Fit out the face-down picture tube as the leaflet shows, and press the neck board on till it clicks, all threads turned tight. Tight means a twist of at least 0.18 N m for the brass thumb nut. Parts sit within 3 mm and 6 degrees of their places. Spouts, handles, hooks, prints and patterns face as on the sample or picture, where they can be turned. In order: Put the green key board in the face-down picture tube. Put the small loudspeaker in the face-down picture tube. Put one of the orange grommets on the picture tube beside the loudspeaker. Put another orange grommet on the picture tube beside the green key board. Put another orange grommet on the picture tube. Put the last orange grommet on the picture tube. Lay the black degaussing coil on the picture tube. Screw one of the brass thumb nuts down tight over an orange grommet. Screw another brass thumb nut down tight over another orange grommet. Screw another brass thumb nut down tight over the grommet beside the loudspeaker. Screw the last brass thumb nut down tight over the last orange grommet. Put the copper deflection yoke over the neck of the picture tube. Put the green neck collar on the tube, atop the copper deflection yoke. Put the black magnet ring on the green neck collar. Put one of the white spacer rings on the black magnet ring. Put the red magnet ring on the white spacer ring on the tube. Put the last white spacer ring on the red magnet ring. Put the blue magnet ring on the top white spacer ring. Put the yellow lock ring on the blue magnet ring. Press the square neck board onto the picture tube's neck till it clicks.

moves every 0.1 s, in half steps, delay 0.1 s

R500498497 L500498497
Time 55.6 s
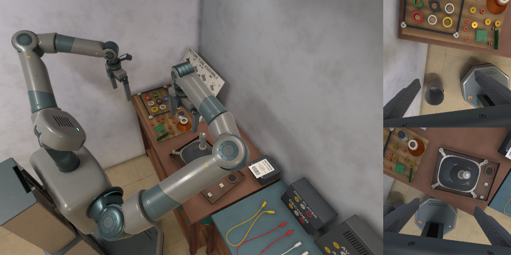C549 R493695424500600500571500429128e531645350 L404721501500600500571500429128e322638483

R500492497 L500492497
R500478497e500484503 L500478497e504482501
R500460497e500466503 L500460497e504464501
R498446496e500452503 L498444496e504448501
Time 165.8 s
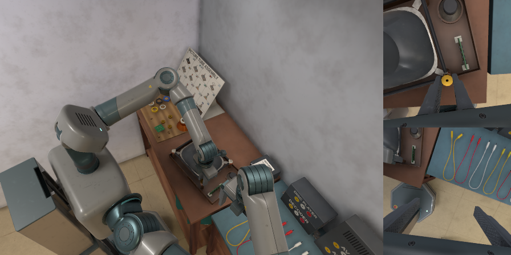C549 R539693318500600500563500423128e545665244 L517764389500600500543500410025e473658451

L497500500498638499500
L497500500498638499500
L497500500500636500500e499526512
L497500500500636500500
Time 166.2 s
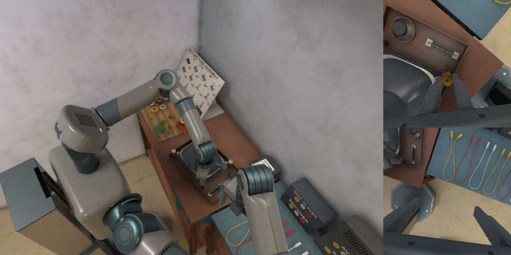C549 R539693318500600500563500422128e546665244 L517764389500600500462500407025e473663454

L497500500500638500500e500520507
L497500500500638500500
L496500502500638500500
L496500502500638500500e501520506
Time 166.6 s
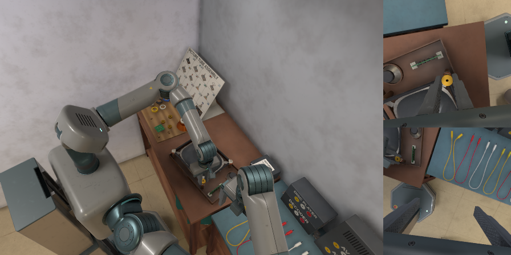C549 R539693318500600500563500423128e546665244 L517764389500600500406500466025e473666455

L496500502500638500500
L496500502500638500500
L497500500500638500500e502516501
L497500500502638501500
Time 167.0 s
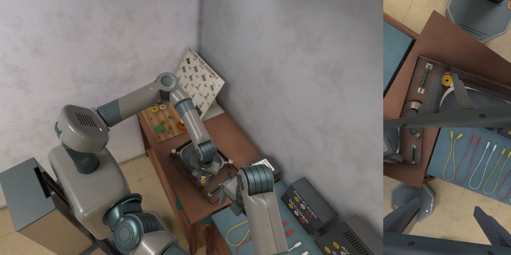C549 R539693318500600500563500423128e545665244 L517764389500600499411501547025e472670457

L497500500500638500500
L497500500500638500500e502516501
L497500500500638500500
L497500500500636500500
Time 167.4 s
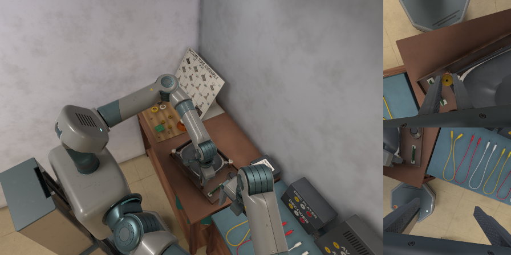C549 R539693318500600500563500423128e546665244 L517764389500600500475500597025e472672458

L497500500500632500500e502514501
L497500500500618500500
L497500500500582500500
hold
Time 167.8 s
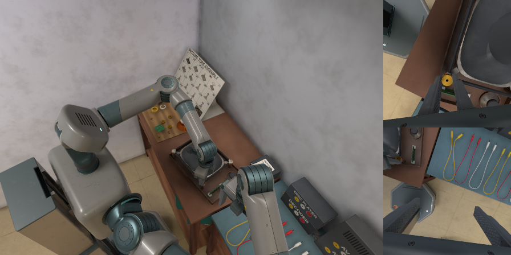C549 R539693318500600500563500423128e545665244 L517764389500600500549500587025e472674458

hold
hold
hold
L497500500500460500510e502492494
